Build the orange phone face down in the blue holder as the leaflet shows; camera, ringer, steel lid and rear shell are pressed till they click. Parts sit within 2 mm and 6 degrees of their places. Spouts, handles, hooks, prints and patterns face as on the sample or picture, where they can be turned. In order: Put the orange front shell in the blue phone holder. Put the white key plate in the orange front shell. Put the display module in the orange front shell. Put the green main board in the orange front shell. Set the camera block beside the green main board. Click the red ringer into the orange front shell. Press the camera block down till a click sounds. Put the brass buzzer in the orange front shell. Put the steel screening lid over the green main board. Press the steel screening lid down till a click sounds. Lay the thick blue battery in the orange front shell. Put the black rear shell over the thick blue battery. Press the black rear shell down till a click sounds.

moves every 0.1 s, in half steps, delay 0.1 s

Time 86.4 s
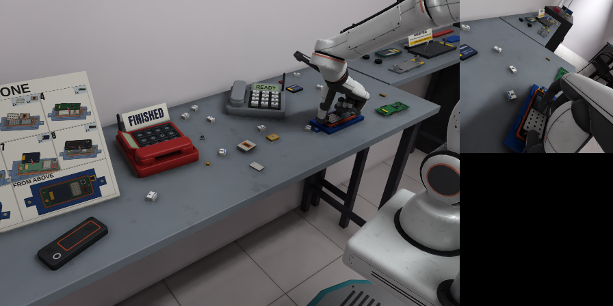C535 R584652518494599509580500560027t524534655i524600657m509564589r485560579l469559573e621534421

Rt500497500
hold
Rt499497501
Ri499501500
hold
Rr501500500l499500500
Rt499497501
R500496498
R500484498r499500500l501500500
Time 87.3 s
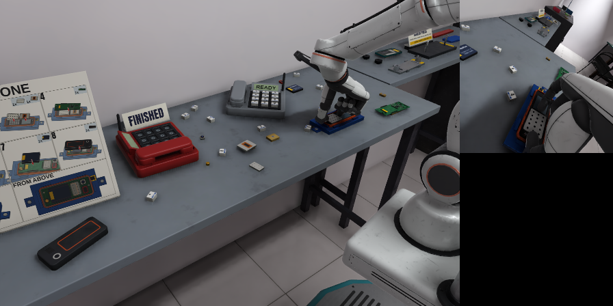C535 R584652519494599509580500560030t524532655i523602657m509564589r486560579l467559573e621534421

R495474497500496500500
R482474491500486500500t500501500i500499500m500498507r500497504l502498505
R469482483500478498500t501505500i501496500m500498517r500497514l502496512
R459492477498472498500t500504500i500497500m500499514l502497510
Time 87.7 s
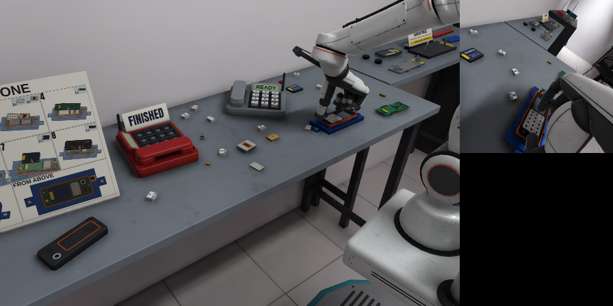C535 R580647516494599508574500567029t523531655i523601657m509561597r486557586l469556578e624534417

R453498474498466498500t500500499i500500499m500500508l501499506
R450502470498464498500t500498500i500499499
R451502472498466500500t500502500i501496499m500500499r500500499l500500499
R451500472498466500500t500502500i500498501m499500500r500500501l500500501
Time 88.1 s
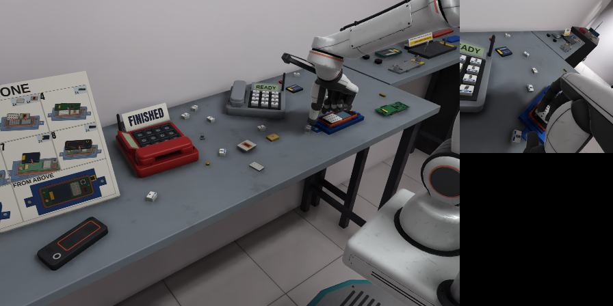C535 R569647510494600505554499584026t523532655i524598656m509562605r486557593l470555584e626534415

R451500472498464500500t501503500i500500501l500500501
R451502472498464500500m500500501
R451502472498464500500
R450500470498464500500
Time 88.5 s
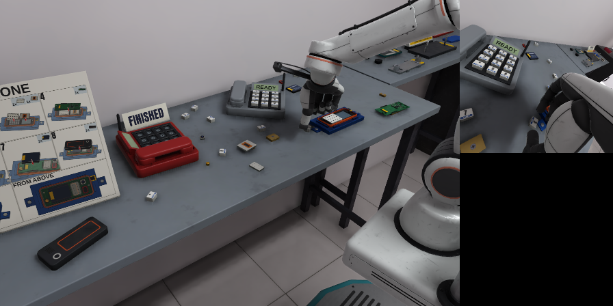C535 R558647504495600502529500596023t524535655i524598657m509562605r486557594l469555585e628534413

R450500470500464500500
R451502472500466500500
R451502472498466500500
R451502472498466500500
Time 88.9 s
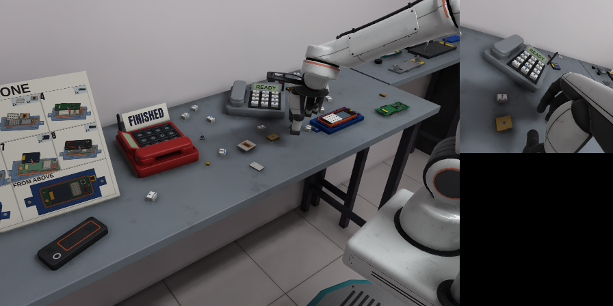C535 R548648498496600501506499600023t524535655i524598657m509562605r486557594l469555585e629534413

R449500472500464498500
R449500472500464498500
R451500472498464500500
R450502470498464500500
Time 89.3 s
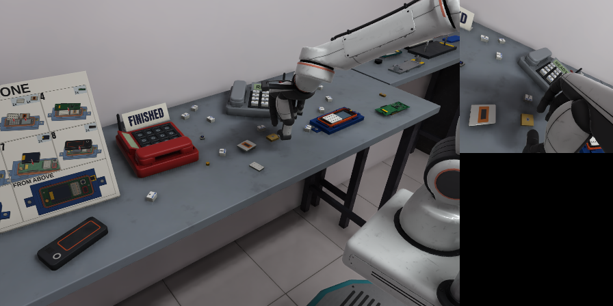C535 R536648491498600499475500597023t524535655i524598657m509562605r486557594l469555585e628534414

R450502470500466500500
R449500472500466500500
R451500474500466502500
R453500474500466502500
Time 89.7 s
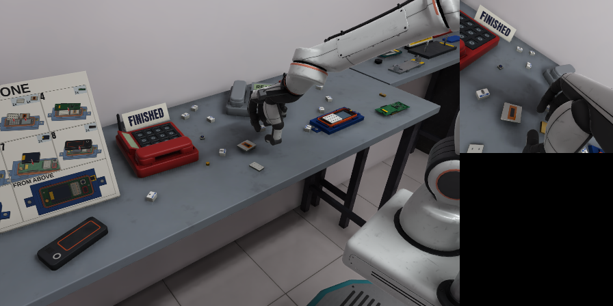C535 R524649484500600500450500587023t524535655i524598657m509562605r486557594l469555585e625534416

R459500477500472500500
R469500483500478500500
R480500489498484502500
R491500495
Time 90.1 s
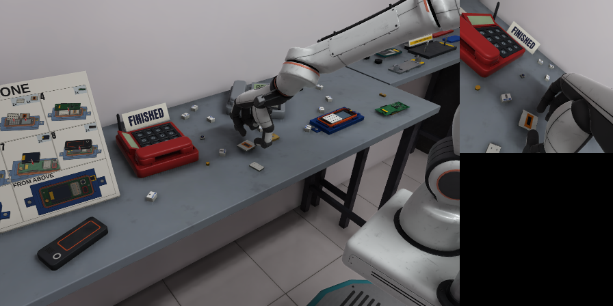C535 R518649480501600500437500577023t524535655i524598657m509562605r486557594l469555585e623534417

hold
R502498500
hold
hold
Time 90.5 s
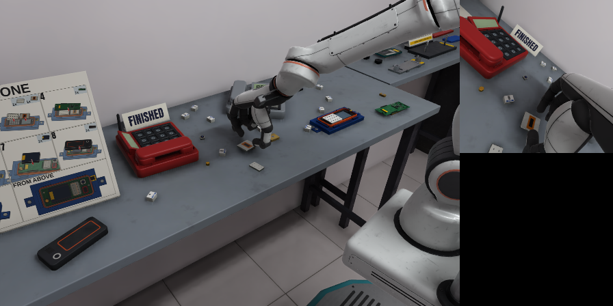C535 R517649480500600500435500576023t524535655i524598657m509562605r486557594l469555585e623534417

R498508498500492500500
R493518497500484500500
R493520497500486500500
R498516498
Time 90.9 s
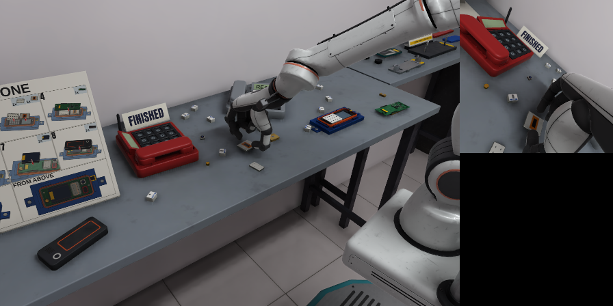C535 R515652479500600500429500571023t524535655i524598657m509562605r486557594l469555585e621534418

R500512500500498500500
R502508500
hold
R502500500
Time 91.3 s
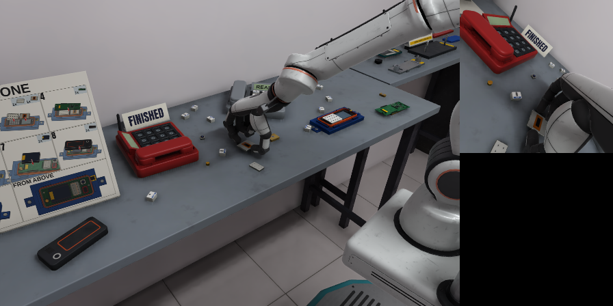C535 R515654479501600500428501570023t524535655i524598657m509562605r486557594l469555585e619534419

hold
hold
Rt500503500i500497500
Rt500505500i500495500
Ri501495500
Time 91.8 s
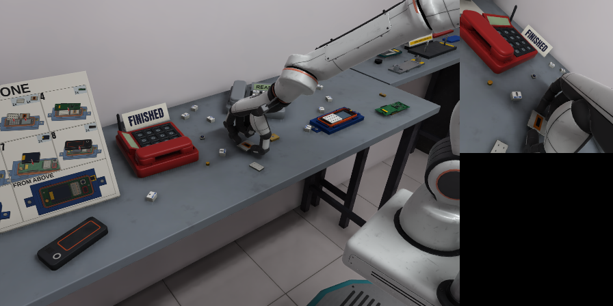C535 R515654479501600500428501570019t524538655i524595657m509562605r486557594l469555585e619534419

Rt500503500i501495500
Ri501495500
Rt500498499i500499499
Rt500501498i500497498m500500498r500500498l501500498
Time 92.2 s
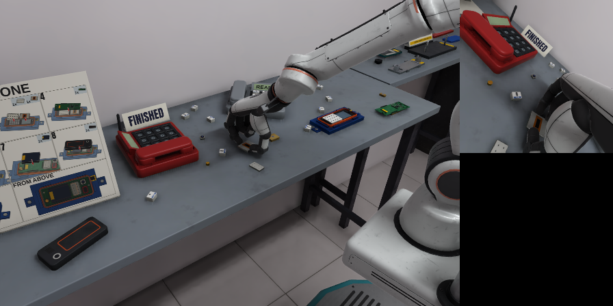C535 R515654479500600500429500570016t524539656i525592657m509562605r486557594l469555585e619534419

Rt500502498m500500496r500500496l501501496
Rt500505499i500495499m500500495r500500496
Rm500500495r500500496l501501496
Rt501506498i501494498m500500495r500500496l501501497
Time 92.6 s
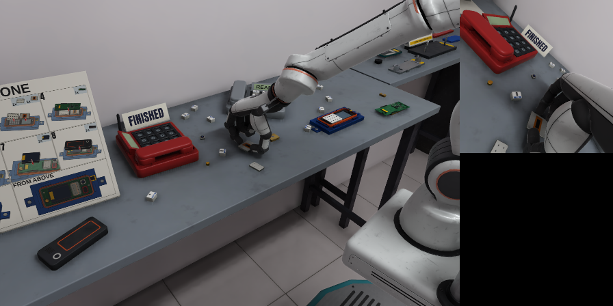C535 R515654479500600500429500570016t524539655i524591657m509562600r486557589l470556581e619534419

Rt501507498i501493498m500500496r500501496l500501497
Rt501508497m500500496r500501496l500501497
R502498502t500509497i501492497m500500496r500501496l500501497
R502486502m500500496r500501496l500501497
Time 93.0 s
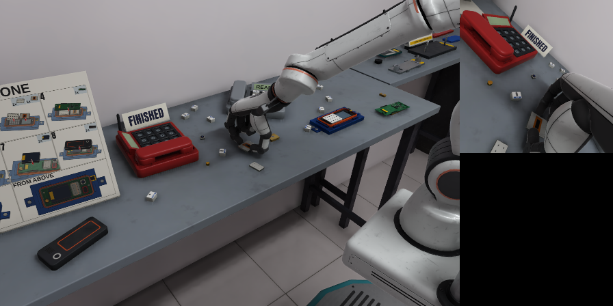C535 R515654479500600500429500570016t524539655i524591657m509562594r486558584l469558576e620534419

R505474503m500501496r500501497l500501497
R525468514500502502500
R549470528t501509497m500502498r499502498l500501498
R570482543500504500500
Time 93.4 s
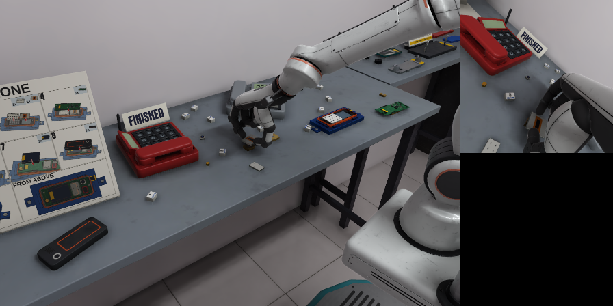C535 R519649481500600500429500571017t524539655i524591657m509563590r486559581l469559574e623534417

R584490553500506498500
R590496554500508498500
R591494556
R591494557502506498500
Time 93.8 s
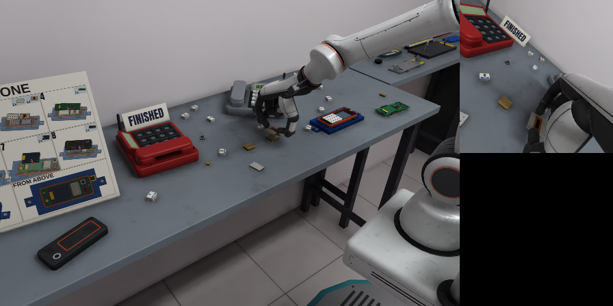C535 R539647494499600499432500574017t524539655i524591657m509564589r485560580l469560573e632534409

R591496557502508498500r500501499
R591496556502508498500
R591496556502506498500
R593496555502506498500
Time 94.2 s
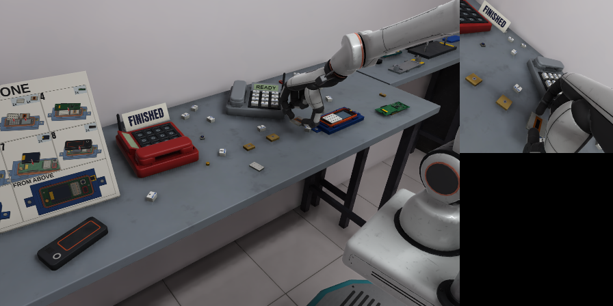C535 R556646504499600500436499577017t524539655i524591657m509564589r486561580l469560572e632535405

R595498557499506496500
R593500557499508496500
R591504556501508496500
R586504552502506498500
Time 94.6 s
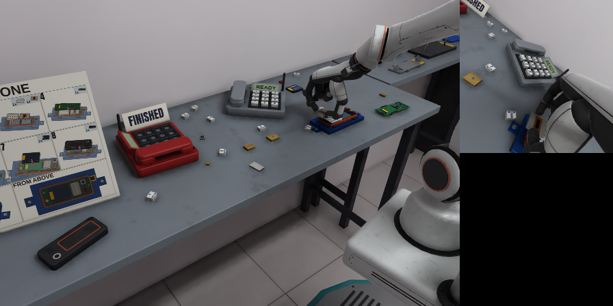C535 R578645518499600500440500580017t524539655i524591657m509564589r486561580l469560572e627534406

R579506547502506498500
R561510536
R543514525499504496500
R520510513
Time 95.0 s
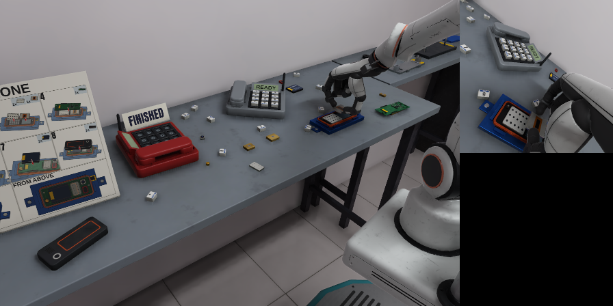C535 R592647526499600500443500582017t524539655i524591657m509564589r486561580l469560572e625534412

hold
R500498500
hold
hold
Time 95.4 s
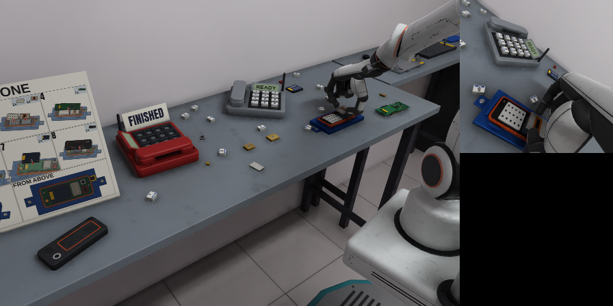C535 R593648527500600500443500582017t524539655i524591657m509564589r486561580l469560572e625534412

R502504498502498500500
R503508495
R503508495500498500500
R502508498
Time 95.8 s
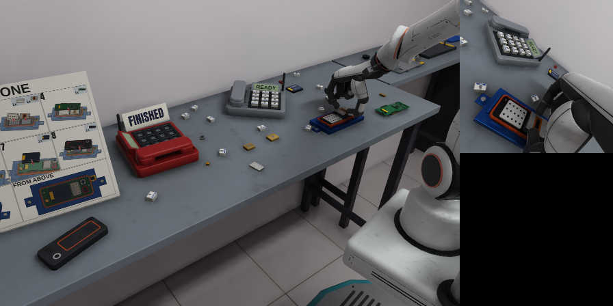C535 R593649526500600500442500581017t524539655i524591657m509564589r486561580l469560572e625534412

R502510500
R502510500
R500508500
R500508500
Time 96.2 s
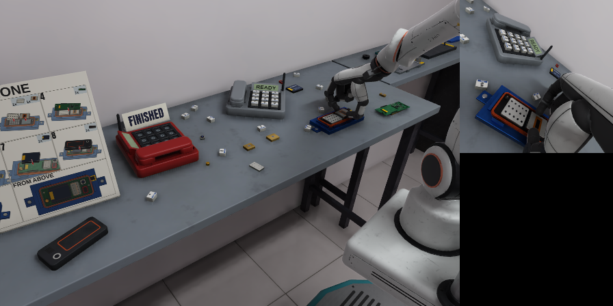C535 R593651526500600500442500581018t524538655i524591657m509564589r486561580l469560572e625534414

R500500500
hold
hold
hold
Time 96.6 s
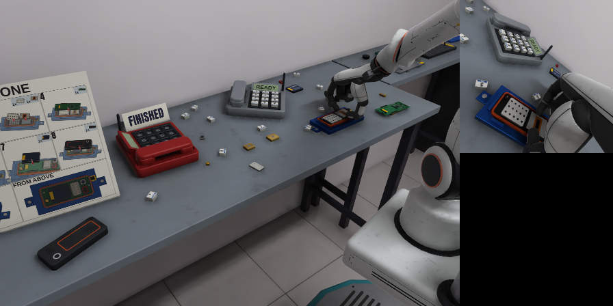C535 R593651526500600500442500581018t524538655i524591657m509564589r486561580l469560572e625534414

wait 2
Rt500508497
R500500498t500504499i501496499
Rt500499500i500501500
hold
Rt500498500i500502500
Rt500497500i500503500
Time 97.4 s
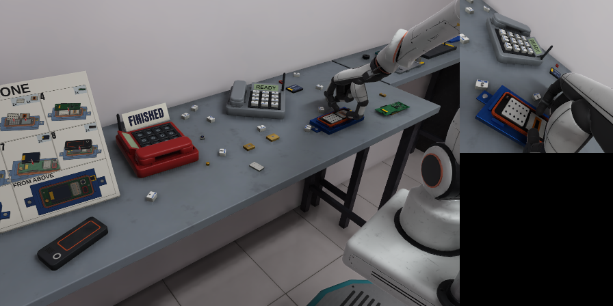C535 R593651526500600500442500581018t524538655i525591657m509564589r486561580l469560572e625534414

Rt499497500i499504500
Rt500499500i499504500
hold
hold
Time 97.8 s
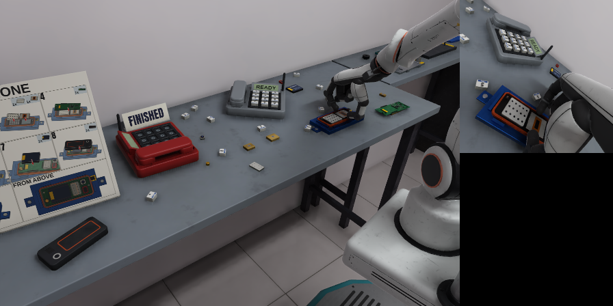C535 R593651526500600500442500581023t524535655i524595656m509564589r486561580l468560572e625534414

hold
Ri500501501
Rr501500500l499500500
hold
Ri499501501
Rr499500500l501500500
R502492500
R502480500
R517476505t499496500i499506500m500498506r500499502l501499502
R541480513500502500500t499497500i499505499m500499508r500497509l502496505
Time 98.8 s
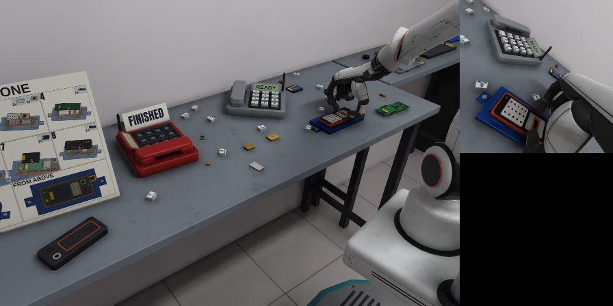C535 R594648526500600500442500581023t524535655i524596657m509564590r486561580l468560572e625534412

R565490521498504500500i500503499m500500508r500499507l502497509
R582500529498506500500m500500508r500499504l500499505
R591506531500508500500m500499507r500500503l500500503
R593508531500508498500m500499505l500500502
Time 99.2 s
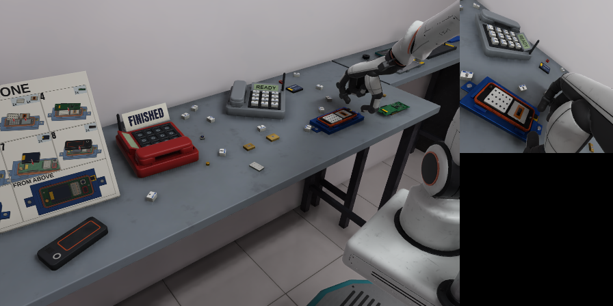C535 R609647531499600500445500583028t523532655i523601656m509562601r486558587l469556580e625534417

R592508529500506498500m500500503r500500503
R593508531500506498500r500500503l501500502
R590508529500508498500r500500503l501500502
R582506527500506498500r500499502l501500502
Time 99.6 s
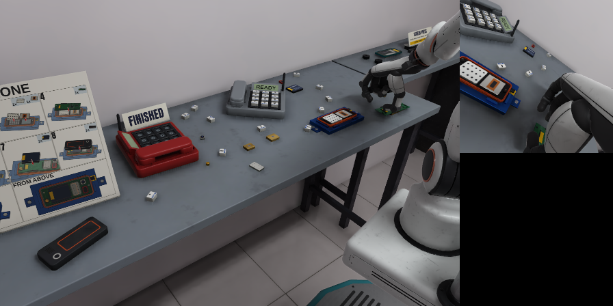C535 R629649538499600500449500586028t523532655i523601656m509562605r486558591l469556583e628534427

R569504523500504498500r500499502
R552504518500504498500
R530502509
R509500503502502498500
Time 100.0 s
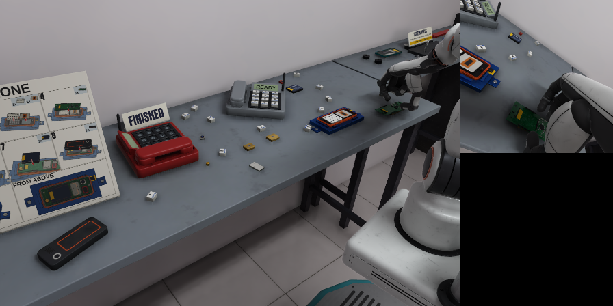C535 R642650542499600499452500588028t523532655i523601656m509562605r486557594l470556584e631535432

hold
hold
hold
hold
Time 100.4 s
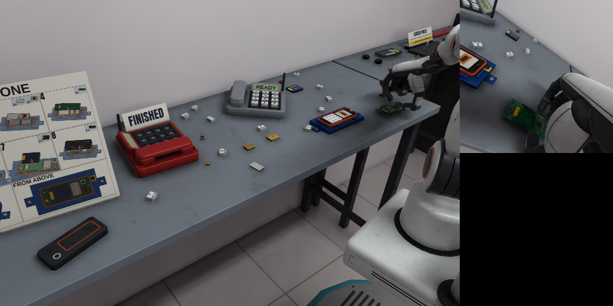C535 R643650543499600500453500588028t523532655i523601656m509562605r486557594l470556584e631535432

hold
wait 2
R492506501500496500500
R484512503500494500500
R485514505500494498500
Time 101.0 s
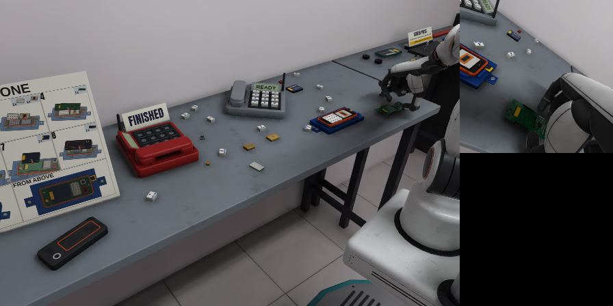C535 R642651543500600500450500587028t523532655i523601656m509562605r486557594l470556584e631535433

R489512504
R494512501500498500500
R498512498
R500510500
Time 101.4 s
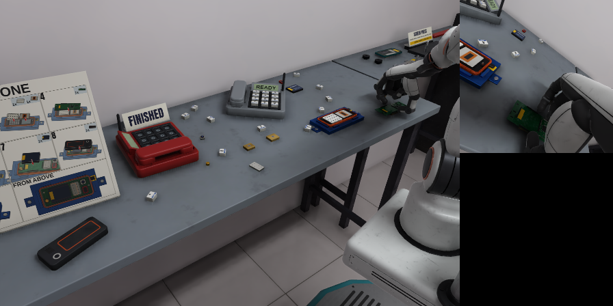C535 R640654544500600499449501586028t523532655i523601656m509562605r486557594l470556584e631536435

R500506500
R500502498
R500500498
hold
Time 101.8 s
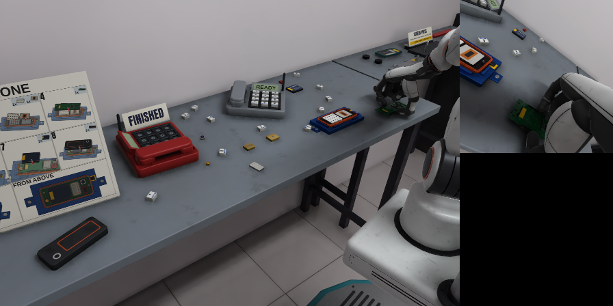C535 R640656544500600499449501586028t523532655i523601656m509562605r486557594l470556584e632536436

hold
Rt501507500i500495500
hold
Rt501503500i500499500
Rt500502499i500498499m500500499r500500499
Rt500505498i501495498m500500495r500500496l500500497
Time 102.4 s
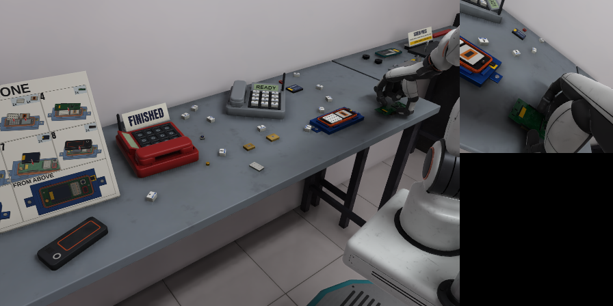C535 R640655544500600500449500586024t524536656i523599657m509562605r486557594l470556584e632536436

Rt500507497i501492497l501500496
Rm500500495r500500496l501501496
Rt500507498m500500496r500500496l501501496
Rt501507498i501493498m500500496r500500496
